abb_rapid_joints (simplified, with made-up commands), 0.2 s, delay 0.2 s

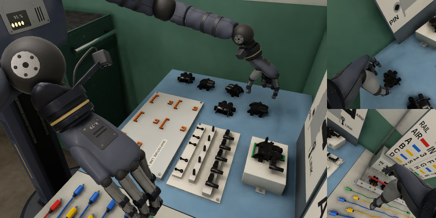R joints 56 45 -52 109 42 -84 49, 578 -208 223, 0 0 -100, 100 0 0, 96, tips 15 -12 123, 21 106 124, 4 106 125, -13 107 122, -28 104 102. L joints 55 45 -58 54 60 -45 12, 687 441 75, -1 0 -100, -100 -8 1, 49, tips 15 -3 125, 15 -90 126, 6 -44 75, -10 -40 66, -21 -39 60. Torso joints 768. Base. Camera 760 -386 552, -41 70 -59, 87 50 -2
T_ROB_R: MoveAbsJ [55.5,45.1,-52.0,108.9,41.8,-84.3,49.4], v10, fine, tool0;
T_ROB_R: g_MoveTo 96.0;
T_ROB_R: Set_thumb [14.9,-12.1,123.1];
T_ROB_R: Set_index [21.1,105.7,124.2];
T_ROB_R: Set_middle [4.0,106.3,125.3];
T_ROB_R: Set_ring [-12.5,106.7,121.6];
T_ROB_R: Set_little [-28.1,104.4,102.2];
T_ROB_L: MoveAbsJ [55.3,45.5,-57.5,54.3,60.2,-45.0,11.6], v10, fine, tool0;
T_ROB_L: g_MoveTo 48.7;
T_ROB_L: Set_thumb [15.3,-3.3,124.7];
T_ROB_L: Set_index [14.9,-90.3,125.5];
T_ROB_L: Set_middle [6.1,-43.8,74.7];
T_ROB_L: Set_ring [-9.6,-40.4,66.5];
T_ROB_L: Set_little [-21.2,-39.4,59.8];
Set_torso [767.8];
Set_base [0.0,0.0,0.0];

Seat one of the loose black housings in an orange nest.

T_ROB_R: MoveAbsJ [55.5,45.1,-52.0,108.8,41.9,-84.3,49.4], v10, fine, tool0;
T_ROB_R: Set_thumb [14.9,-12.0,123.1];
T_ROB_L: MoveAbsJ [54.4,43.6,-57.4,50.7,60.4,-42.4,9.8], v80, fine, tool0;
T_ROB_L: g_MoveTo 48.5;
T_ROB_L: Set_thumb [15.3,-2.3,124.6];
T_ROB_L: Set_index [15.4,-89.8,125.2];
T_ROB_L: Set_middle [6.1,-43.8,74.9];
T_ROB_L: Set_ring [-9.7,-40.4,66.6];
T_ROB_L: Set_little [-20.8,-39.4,59.2];
